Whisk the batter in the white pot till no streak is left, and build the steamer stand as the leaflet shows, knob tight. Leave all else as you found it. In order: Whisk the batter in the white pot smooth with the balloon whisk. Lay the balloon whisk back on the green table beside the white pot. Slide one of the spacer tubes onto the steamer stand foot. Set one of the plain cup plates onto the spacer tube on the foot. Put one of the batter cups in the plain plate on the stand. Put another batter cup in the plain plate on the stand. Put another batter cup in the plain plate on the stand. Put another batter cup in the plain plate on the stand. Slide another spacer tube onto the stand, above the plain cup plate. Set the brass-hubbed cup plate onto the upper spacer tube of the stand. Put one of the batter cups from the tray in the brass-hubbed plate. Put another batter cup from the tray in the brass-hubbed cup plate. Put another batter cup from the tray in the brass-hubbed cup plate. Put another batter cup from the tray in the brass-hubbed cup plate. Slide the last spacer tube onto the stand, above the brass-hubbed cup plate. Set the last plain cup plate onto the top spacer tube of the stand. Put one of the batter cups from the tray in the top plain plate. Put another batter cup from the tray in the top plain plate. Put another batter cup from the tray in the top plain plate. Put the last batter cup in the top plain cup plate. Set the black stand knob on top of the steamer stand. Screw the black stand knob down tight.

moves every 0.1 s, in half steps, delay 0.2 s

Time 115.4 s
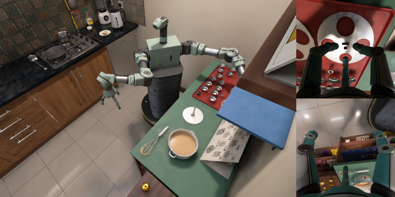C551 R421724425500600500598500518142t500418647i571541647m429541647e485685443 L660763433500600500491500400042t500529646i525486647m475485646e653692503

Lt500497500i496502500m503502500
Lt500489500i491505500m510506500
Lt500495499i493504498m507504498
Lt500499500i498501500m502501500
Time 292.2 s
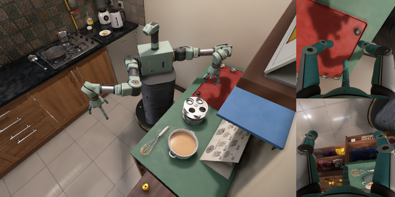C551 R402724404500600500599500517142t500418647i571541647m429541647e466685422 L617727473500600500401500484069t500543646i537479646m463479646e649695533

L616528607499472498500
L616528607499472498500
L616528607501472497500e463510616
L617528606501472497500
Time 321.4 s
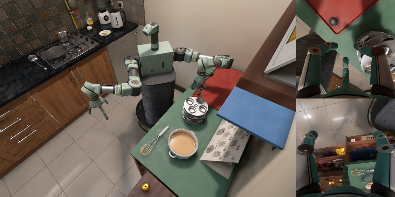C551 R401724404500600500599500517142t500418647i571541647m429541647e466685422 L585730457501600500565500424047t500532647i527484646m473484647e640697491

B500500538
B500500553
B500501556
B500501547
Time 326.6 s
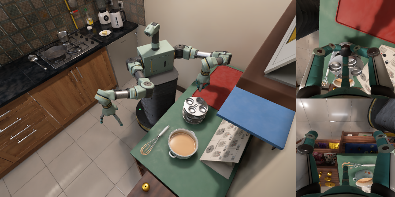C551 R426725388500600500594500535142t500418647i571541647m429541647e486685417 L588723448500600500598500520026t500521646i518489645m481489646e634688492

L472476434500448500500
L471480432500446500500
L470484430497446499500e453480447
L470486430497446499500
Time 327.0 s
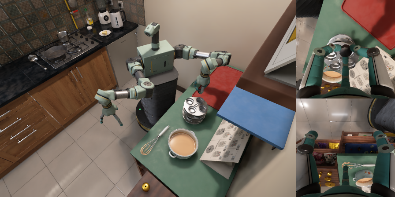C551 R426725388500600500594500535142t500418647i571541647m429541647e486685417 L584719438500600501589500545026t500521646i518489645m481489646e628684484

L470488430497448499500
L470490430500448500500
L474494435500452500500
L478496444500460500500
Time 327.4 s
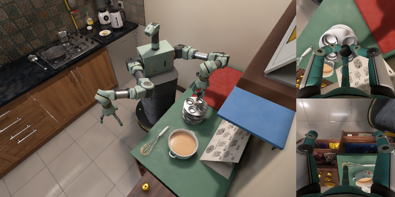C551 R426725388500600500594500535142t500418647i571541647m429541647e486685417 L579717427500600500573500568026t500521646i518489645m481489646e621681477

L484496463498472501500
hold
hold
hold
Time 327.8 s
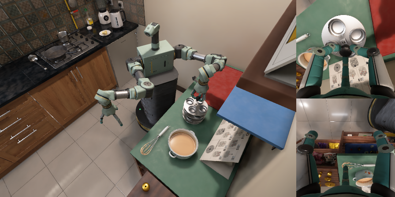C551 R425725388500600500594500535142t500418647i571541647m429541647e486685417 L576717418500600500558500581026t500521646i518489645m481489646e616681472

hold
hold
L499514503
L499528503
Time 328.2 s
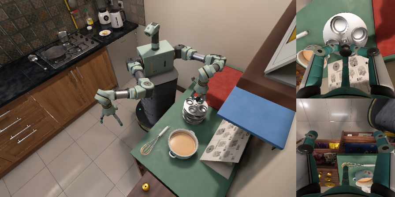C551 R426725388500600500594500535142t500418647i571541647m429541647e486685417 L576717418500600500557500582026t500521646i518489645m481489646e615681471

L499538503
L501536502
L501526502
hold
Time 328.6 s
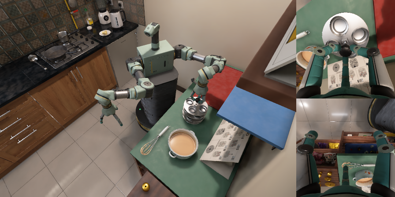C551 R425725388500600500594500535142t500418647i571541647m429541647e486685417 L576721418500600500557500582026t500521646i518489645m481489646e616684471

hold
hold
hold
hold
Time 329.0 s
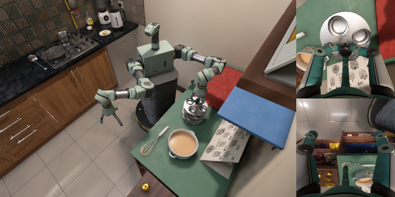C551 R425725388500600500594500535142t500418647i571541647m429541647e486685417 L576723418500600500557500582026t500521646i518489645m481489646e617686471

L499500503
L499502503
L499506503
L499508503
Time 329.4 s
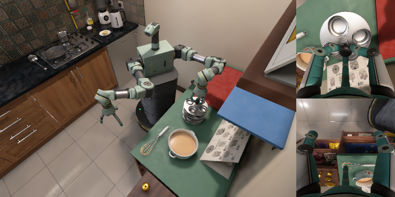C551 R425725388500600500594500535142t500418647i571541647m429541647e486685417 L576723418500600500557500582026t500521646i518489645m481489646e617686471

L499510503
L501512502
L501512502
L501512502
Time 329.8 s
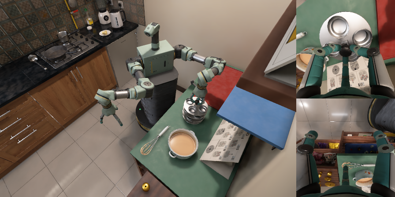C551 R425725388500600500594500535142t500418647i571541647m429541647e486685417 L576725418500600500557500582026t500521646i518489645m481489646e617687471

hold
L501498502
hold
hold
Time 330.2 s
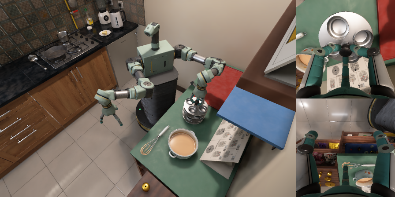C551 R425724388500600500594500535142t500418647i571541647m429541647e486685417 L576726418500600499557501582026t500521646i518490645m482489646e617688471

hold
hold
hold
L501498502500546500500t500484492i479511488m520513488
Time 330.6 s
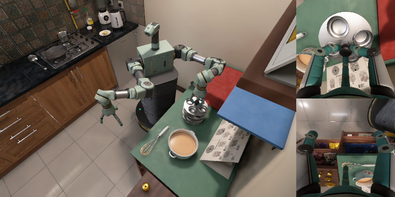C551 R425725388500600500594500535142t500418647i571541647m429541647e486685417 L576726418500600500557500582026t500521646i518490645m482489646e617688471

L501498502500592500500t500485493i480510489m520513489
L501498502500632500500
L501498502500650500500m519512489
L501498502500658500500i481510489
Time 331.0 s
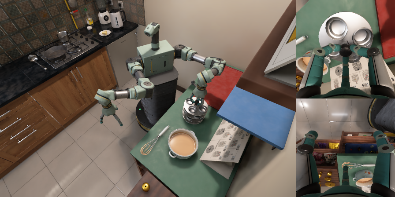C551 R425725388500600500594500535142t500418647i571541647m429541647e486685417 L576726418500600500575500567026t500521646i518489645m481489646e617686472

L501498502500660500500
L501498502500662500500
L501498502500662500500t500486494i482510490m519511490
L501498502500662500500
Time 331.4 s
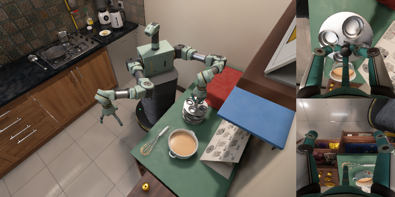C551 R426725388500600500594500535142t500418647i571541647m429541647e486685417 L576726418500600500600500493026t500521646i518489645m481489646e617680473

L501498502500662500500e498480505
L501498502500662500500
L501498502500662500500
L501498502500662500500
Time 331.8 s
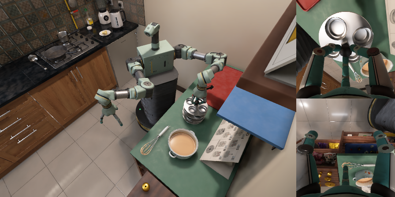C551 R425725388500600500594500535142t500418647i571541647m429541647e486685417 L576726418500600500563500422026t500521646i518489645m481489646e617676474

L501498502500662500500
L501498502500662500500
L501498502500662500500
L501500502500662500500i483510491m518511490
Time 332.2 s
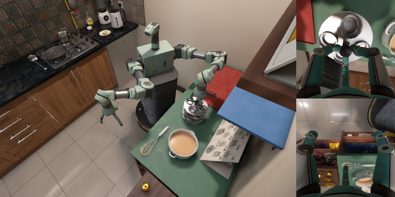C551 R425725388500600500594500535142t500418647i571541647m429541647e486685417 L576726418500600500485500401026t500521646i518489645m481489646e616673475

L501498504500662500500
L501500504500662500500
L501498504500662500500t500486494m519510490
L501500502500662500500
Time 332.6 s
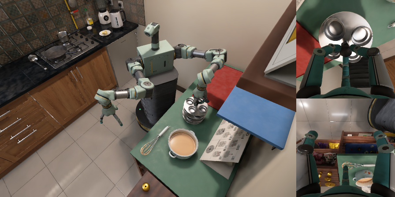C551 R425725388500600500594500535142t500418647i571541647m429541647e486685417 L576726417500600500417500444026t500521646i518489645m481489646e616669476

L501500502500662500500
L501500502500662500500
L501500504500662500500e495496498
L501500504500662500500
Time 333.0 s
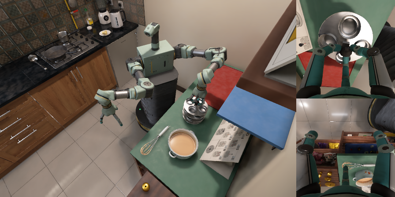C551 R425725388500600500594500535142t500418647i571541647m429541647e486685417 L576726417500600500403500523026t500521646i518490645m481489646e615667476

L501500504500654500500
L501500504500616500500
L501500502500572500500
hold
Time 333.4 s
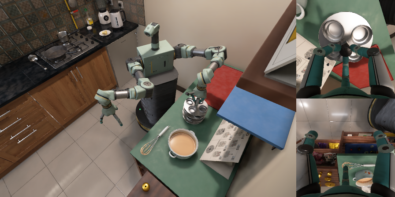C551 R425725388500600500594500535142t500418647i571541647m429541647e486685417 L576726418500600500449500586026t500521646i518490645m481489646e614666477

hold
Lt500487494i483509491m517510490
hold
hold
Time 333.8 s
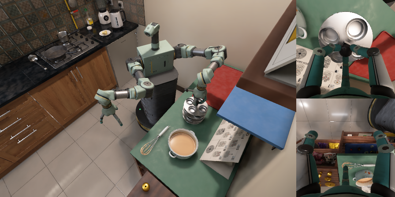C551 R425725388500600500594500535142t500418647i571541647m429541647e486685417 L575726418500600500470500595026t500521646i518490645m481489646e614665477

Lt500490496i487507494m514508494
Lt500496498i495502498m505503498
Lt500501500i501500500m499500500
Lt500502500i502499500m498499500
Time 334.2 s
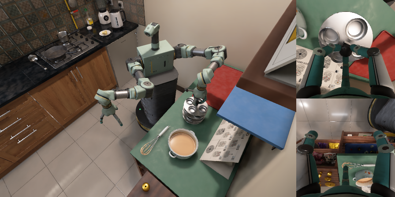C551 R425725388500600500594500535142t500418647i571541647m429541647e486685417 L576726418500600500470500595027t500522646i518490645m481489646e614665477

Lt500503500i503498500m497498500
Lt500503500i503498500m497498500
Lt500503500
hold
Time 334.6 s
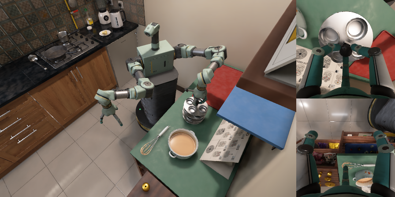C551 R425725388500600500594500535142t500418647i571541647m429541647e486685417 L576727417500600500470500595033t500525646i521488646m478488646e614665477

L499496504500492500500t500502500i502499500m499499500
L499496504500456500500
L501496502500412500500i502499501m499499501
L501498502500374500500
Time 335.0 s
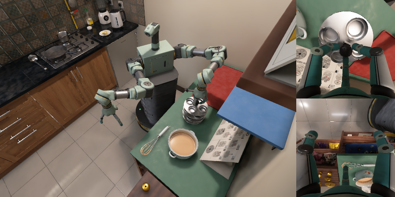C551 R425725388500600500594500535142t500418647i571541647m429541647e486685417 L576727418500600500468500595038t500528646i523487646m477487646e614665477

L501498502500354500500
L501498502500346500500
L501498504500342500500
L501498504500342500500
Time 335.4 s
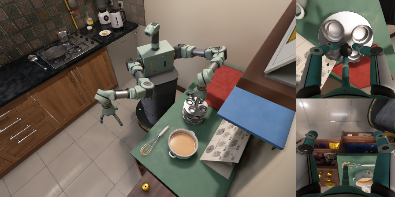C551 R425725388500600500594500535142t500418647i571541647m429541647e486685417 L576726417500600500421500561041t500528646i525486647m476486647e615667476

L501498504499342498500
L499498504499342498500e504524492
L499498503499342498500
L499498503498342501500
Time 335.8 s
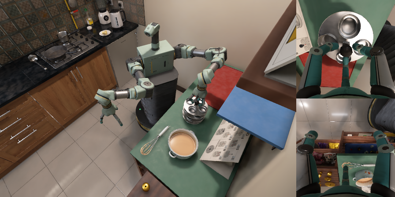C551 R426725388500600500594500535142t500418647i571541647m429541647e486685417 L576726418500600501401500485041t500528646i525486647m476486647e615669476

L501496502498342501500
L501496504498340501500
L501498504500340500500
L499498504500340500500
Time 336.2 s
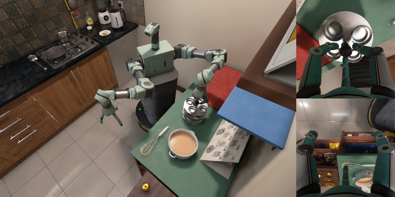C551 R425725388500600500594500535142t500418647i571541647m429541647e486685417 L576726418500600500442500418041t500528646i525486647m476486647e616672475

L499498503500342500500
L499498503500342500500
L499498503500342500500
L499498503500342500500e500534489
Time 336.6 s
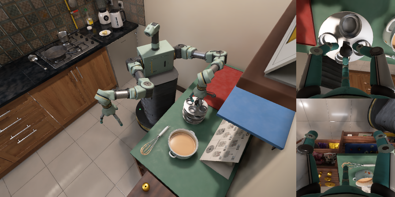C551 R425725388500600500594500535142t500418647i571541647m429541647e486685417 L576726418500600500520500402041t500528646i525486647m476486647e617675475

L499498503500342500500
L499498503500342500500
L499498503500342500500
L499498503500342500500
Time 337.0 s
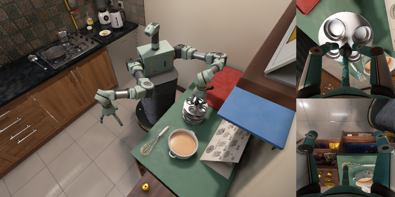C551 R425725388500600500594500535142t500418647i571541647m429541647e486685417 L576726418500600500584500446041t500528646i525486647m476486647e617679473

L499498503500342500500
L499498503500342500500
L501498502500342500500
L501496502500342500500
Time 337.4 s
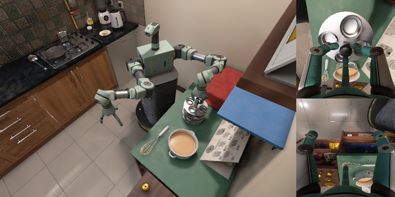C551 R425725388500600500594500535142t500418647i571541647m429541647e486685417 L576726418500600500597500524041t500528646i525486647m476486647e617684472

L501498502500348500500
L499498503500386500500
L499498503500430500500
hold
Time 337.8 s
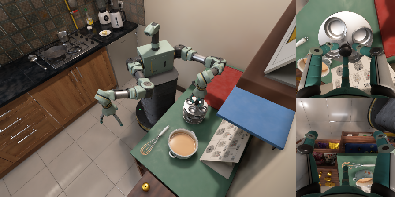C551 R425725388500600500594500535142t500418647i571541647m429541647e486685417 L576726418500600500551500586041t500528646i525486647m476486647e617688471

hold
hold
hold
Lt500497501i496502500m504503500
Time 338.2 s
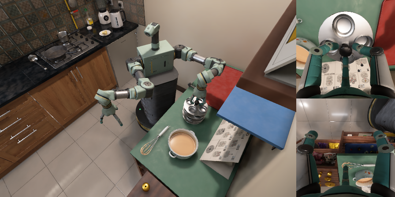C551 R425725388500600500594500535142t500418647i571541647m429541647e486685417 L576726418500600500532500595041t500528646i525486647m476486647e616688471

Lt500496501i495502500m505503500
Lt500495500i495502500m505503500
Lt500494500i495503500m504502500
Lt500496498i497502498m504502498
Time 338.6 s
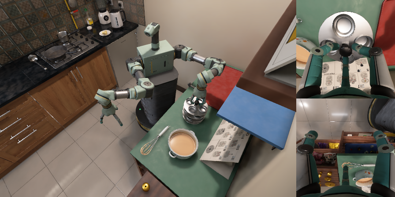C551 R425725388500600500594500535142t500418647i571541647m429541647e486685417 L576726418500600500531500595033t500525647i521487647m479488647e616688471

Lt500493497i492505496m510506495
L501498502500508500500t500491495i488507494m513508493
L501498502500546500500t500491496i489507495m512507494e497500497
L501498504500590500500t500491496i488507494m513507494
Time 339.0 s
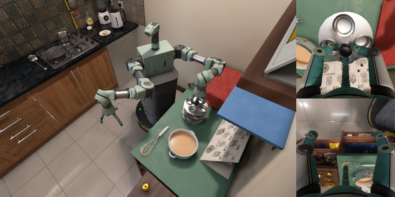C551 R426725388500600500594500535142t500418647i571541647m429541647e486685417 L576726418500600500532500595028t500522646i519489646m481489646e616688471

L499496504500628500500t500490496i487507494m514508493
L499496504500648500500t500489496
L501496504500656500500t500488495i485509492m516510492
L501498504500658500500t500486494i483510491m518511490
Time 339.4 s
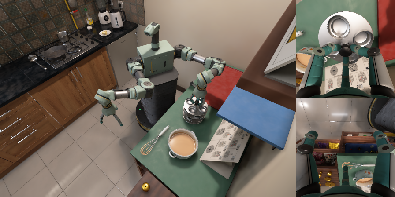C551 R425725388500600500594500535142t500418647i571541647m429541647e486685417 L576727418500600500568500573027t500522646i519489646m481489646e617686471

L501498504500660500500t500485493i482511490m520511489
L501498504500660500500
L501498504500660500500
L501496504500660500500t500486494
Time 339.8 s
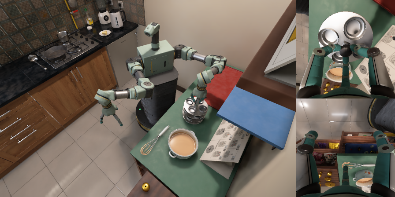C551 R425725388500600500594500535142t500418647i571541647m429541647e486685417 L576727418500600500600500502027t500521646i518489646m481489646e617681473

L501496502500660500500
L501496502500660500500
L501498502500660500500e494482500
L501498502500660500500
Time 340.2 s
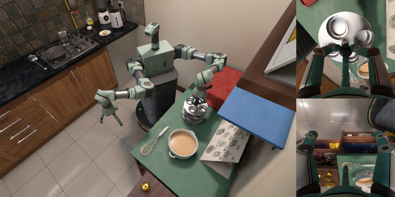C551 R425725388500600500594500535142t500418647i571541647m429541647e486685417 L576727418500600500570500428027t500521646i518489646m481489646e617676474

L501498502500660500500
L501498502500660500500
L501498502500660500500
L501498502500660500500
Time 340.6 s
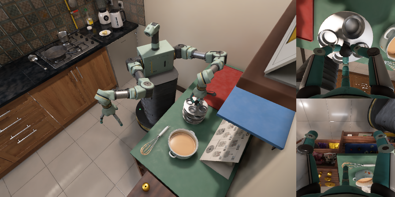C551 R425725388500600500594500535142t500418647i571541647m429541647e486685417 L576727418500600500495500400027t500521646i518489646m481489646e616673475

L501498502500660500500
L501498502500660500500i483510491m519510490
L501498502500660500500
L501498502500660500500
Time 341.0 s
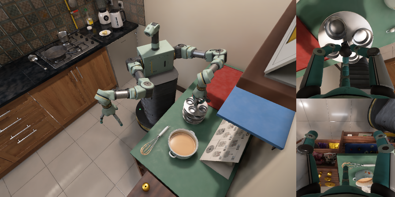C551 R425725388500600500594500535142t500418647i571541647m429541647e486685417 L576727418500600500424500435027t500521646i518489646m481489646e616670476

L501498502500660500500
L501498502500660500500
L501498502500662500500
L501498502500662500500
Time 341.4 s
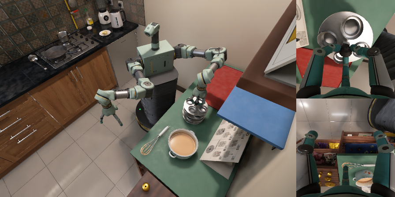C551 R425725388500600500594500535142t500418647i571541647m429541647e486685417 L576727418500600500401500511027t500521646i518489646m481489646e615667476

L501498502500662500500
L501498502500652500500
L501498502500614500500
L501498502500570500500
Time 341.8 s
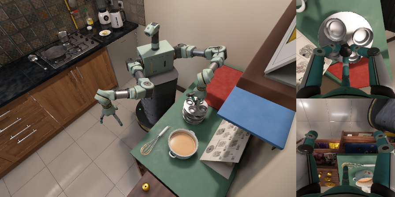C551 R425725388500600500594500535142t500418647i571541647m429541647e486685417 L576727418500600500440500580027t500522646i518489646m481489646e614665477

hold
Lt500491496i489507495m513507494
Lt500489496i487508494m515508493
Lt500488494i485509492m517509491
